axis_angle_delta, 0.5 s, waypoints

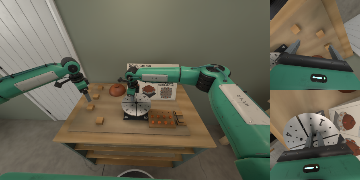R 596 38 114, 0 1 -100, 98 -17 0, 16. L 546 342 186, -1 0 -100, 70 71 0, 104. Base. Camera 140 5 604, 75 3 -66, 3 -100 0

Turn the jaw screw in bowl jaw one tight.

right position: 0.0 0.0 0.0; rotation: 0.00 -0.01 1.00 63.8
left position: 0.0 0.0 0.0; rotation: 0.98 0.21 0.00 0.1
base: 0.0 0.0 0.0
